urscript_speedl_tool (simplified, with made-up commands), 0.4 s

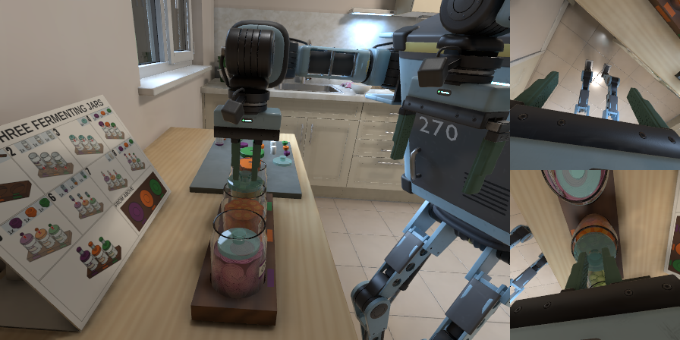R -7 222 474, -1 100 0, -100 -1 2, 23. L 267 152 376, 0 100 0, -37 0 93, 110. Base. Camera 396, 2 41 91, 100 -5 0

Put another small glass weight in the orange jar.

right: speedl(in_tool([0.001, 0.000, 0.101, 0.00, 0.02, 0.00]), a=5)
right: rq_move(255)
left: speedl(in_tool([0.000, 0.000, 0.000, 0.00, 0.00, 0.00]), a=5)
left: rq_move(0)
set_base([0.000, 0.000, 0.000])
